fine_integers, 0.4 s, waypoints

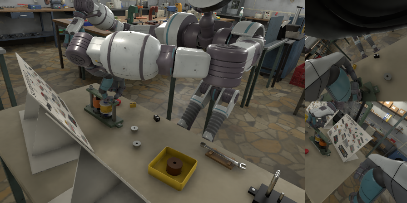R 573 -532 202, 0 0 -100, 94 35 0, 44, tips 21 26 153, 30 90 155, 6 90 154. L 689 -73 114, 0 -2 -100, 99 16 0, 0, tips 24 -44 132, 27 -72 135, 8 -56 79. Base. Camera 1152 532 514, -67 -57 -47, -67 74 7
57330,-53190,20244,-17924,-25783,2,4418,2147,2579,15341,2955,9039,15489,608,9034,15436,68867,-7300,11416,20290,23837,-195,0,2423,-4430,13235,2727,-7228,13494,840,-5588,7903,0,0,0

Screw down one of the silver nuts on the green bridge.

57315,-53216,20174,-17923,-25779,-33,4424,2147,2587,15342,2950,8996,15485,610,9038,15432,68712,-7329,11197,23985,20373,6,0,2528,-4962,13026,2776,-6819,13234,841,-5591,7894,-7,-4,0
